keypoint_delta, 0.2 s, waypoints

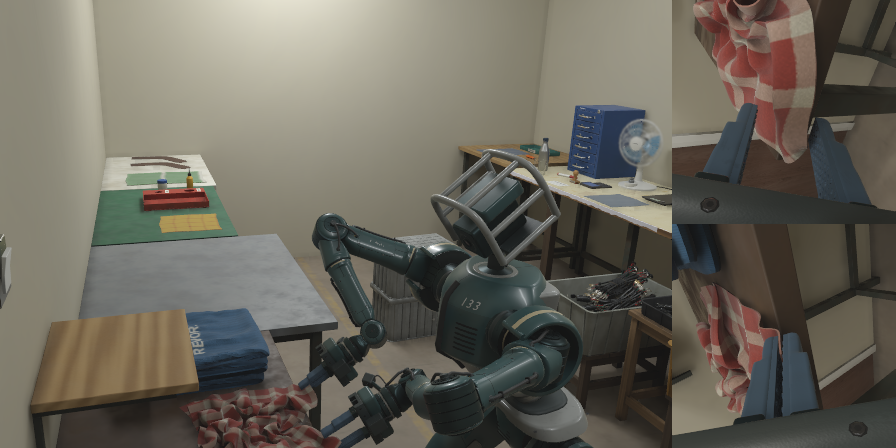R -57 828 1366, -79 55 -27, 52 84 16, 2. L 10 824 1151, -85 46 -26, 45 89 13, 40. Base. Camera 1639, 1 29 96, 100 -2 0

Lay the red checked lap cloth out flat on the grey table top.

R500500500502505501498497499 L502499501 B500500500
